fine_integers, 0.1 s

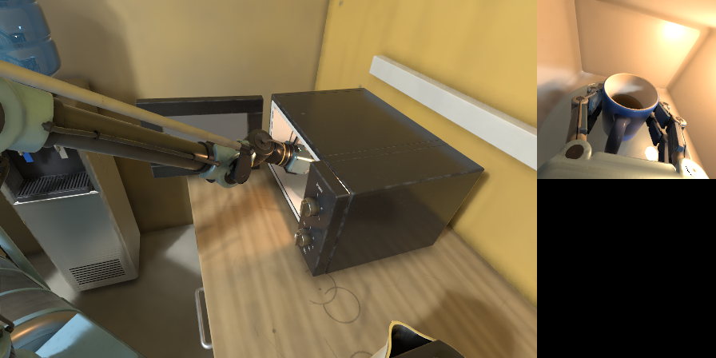R 621 786 111, 68 65 -36, 69 -72 0, 78. Camera 735 88 590, -32 71 -63, 89 45 6
62067,78612,11136,-21239,-8481,-14640,7776

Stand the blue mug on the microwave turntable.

61978,78546,10853,-21243,-8478,-14628,10792
